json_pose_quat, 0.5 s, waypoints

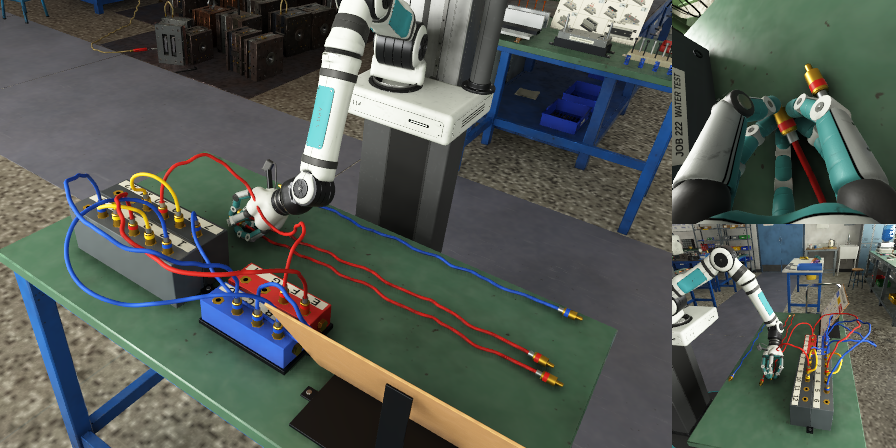R 581 -98 26, 7 -78 -62, -5 62 -79, 23, tips 0 -19 147, 15 -3 147, 11 15 146, -12 15 146, -15 -4 147. Base. Camera 1390 679 798, -70 -44 -57, -57 82 6
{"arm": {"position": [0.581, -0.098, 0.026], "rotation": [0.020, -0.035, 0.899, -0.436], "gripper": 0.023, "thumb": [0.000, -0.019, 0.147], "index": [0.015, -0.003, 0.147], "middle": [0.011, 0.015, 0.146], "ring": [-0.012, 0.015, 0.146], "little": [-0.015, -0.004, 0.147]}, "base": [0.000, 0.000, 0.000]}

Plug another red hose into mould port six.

{"arm": {"position": [0.582, -0.095, 0.036], "rotation": [0.025, -0.032, 0.831, -0.555], "gripper": 0.007, "thumb": [0.000, -0.016, 0.146], "index": [0.010, -0.004, 0.145], "middle": [0.009, 0.013, 0.145], "ring": [-0.010, 0.013, 0.145], "little": [-0.010, -0.004, 0.145]}, "base": [-0.001, 0.000, 0.000]}
